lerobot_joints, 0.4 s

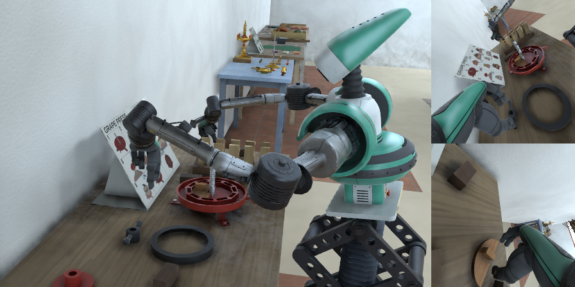R joints 93 34 -93 68 45 -87 60, 654 -315 71, -21 -36 -91, 86 -50 0, 51, tips 15 14 124, 24 80 125, 6 80 125, -10 40 66, -21 39 60. L joints 61 80 -33 83 114 -91 -60, 468 442 212, 0 0 -100, -44 90 0, 33, tips 16 -23 124, 23 -71 125, 7 -70 126, -10 -41 66, -21 -39 60. Torso joints 213. Base. Camera -142 1408 697, 39 -86 -32, -91 -42 4
{"right_j1.pos": 93.4, "right_j2.pos": 34.4, "right_j3.pos": -93.1, "right_j4.pos": 68.2, "right_j5.pos": 44.5, "right_j6.pos": -86.7, "right_j7.pos": 60.1, "right_grip.pos": 54, "right_thumb_x.pos": 15.2, "right_thumb_y.pos": 13.5, "right_thumb_z.pos": 124.4, "right_index_x.pos": 23.6, "right_index_y.pos": 80.4, "right_index_z.pos": 125.1, "right_middle_x.pos": 6.5, "right_middle_y.pos": 79.5, "right_middle_z.pos": 124.8, "right_ring_x.pos": -10.1, "right_ring_y.pos": 39.9, "right_ring_z.pos": 65.9, "right_little_x.pos": -21.1, "right_little_y.pos": 38.8, "right_little_z.pos": 60.0, "left_j1.pos": 61.4, "left_j2.pos": 80.0, "left_j3.pos": -32.8, "left_j4.pos": 83.3, "left_j5.pos": 114.5, "left_j6.pos": -91.0, "left_j7.pos": -59.5, "left_grip.pos": 34, "left_thumb_x.pos": 15.5, "left_thumb_y.pos": -22.8, "left_thumb_z.pos": 124.5, "left_index_x.pos": 23.5, "left_index_y.pos": -70.8, "left_index_z.pos": 125.3, "left_middle_x.pos": 6.6, "left_middle_y.pos": -70.4, "left_middle_z.pos": 125.7, "left_ring_x.pos": -9.7, "left_ring_y.pos": -40.5, "left_ring_z.pos": 65.9, "left_little_x.pos": -21.4, "left_little_y.pos": -39.4, "left_little_z.pos": 59.6, "t1.pos": 212.8, "forward.pos": 0.0, "left.pos": 0.0, "turn_left.pos": 0.0}

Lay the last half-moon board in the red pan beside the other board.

{"right_j1.pos": 92.7, "right_j2.pos": 34.5, "right_j3.pos": -93.1, "right_j4.pos": 68.3, "right_j5.pos": 44.1, "right_j6.pos": -85.9, "right_j7.pos": 60.1, "right_grip.pos": 50, "right_thumb_x.pos": 15.2, "right_thumb_y.pos": 16.5, "right_thumb_z.pos": 124.4, "right_index_x.pos": 23.6, "right_index_y.pos": 77.4, "right_index_z.pos": 125.1, "right_middle_x.pos": 6.5, "right_middle_y.pos": 76.5, "right_middle_z.pos": 124.8, "right_ring_x.pos": -10.1, "right_ring_y.pos": 40.0, "right_ring_z.pos": 65.9, "right_little_x.pos": -20.8, "right_little_y.pos": 38.7, "right_little_z.pos": 60.0, "left_j1.pos": 61.4, "left_j2.pos": 80.0, "left_j3.pos": -32.8, "left_j4.pos": 83.3, "left_j5.pos": 114.5, "left_j6.pos": -91.0, "left_j7.pos": -59.5, "left_grip.pos": 34, "left_thumb_x.pos": 15.4, "left_thumb_y.pos": -22.3, "left_thumb_z.pos": 124.5, "left_index_x.pos": 23.5, "left_index_y.pos": -70.8, "left_index_z.pos": 125.2, "left_middle_x.pos": 6.6, "left_middle_y.pos": -70.5, "left_middle_z.pos": 125.6, "left_ring_x.pos": -9.7, "left_ring_y.pos": -40.5, "left_ring_z.pos": 66.0, "left_little_x.pos": -21.2, "left_little_y.pos": -39.4, "left_little_z.pos": 59.7, "t1.pos": 212.8, "forward.pos": 0.0, "left.pos": 0.2, "turn_left.pos": 0.0}
